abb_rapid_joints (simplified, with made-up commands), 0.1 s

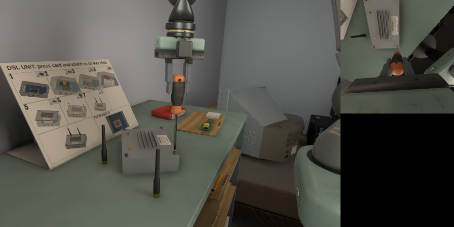R joints 22 12 45 111 -10 61 76, 446 129 225, 0 0 -100, -75 -66 0, 31. Torso joints 477. Base. Camera 228 651 322, 39 -88 -28, -91 -42 4
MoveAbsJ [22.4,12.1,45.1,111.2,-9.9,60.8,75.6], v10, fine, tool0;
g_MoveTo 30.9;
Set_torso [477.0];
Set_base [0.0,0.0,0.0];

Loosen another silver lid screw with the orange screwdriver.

MoveAbsJ [19.8,11.6,42.2,111.2,-9.4,60.5,104.5], v150, fine, tool0;
g_MoveTo 21.9;
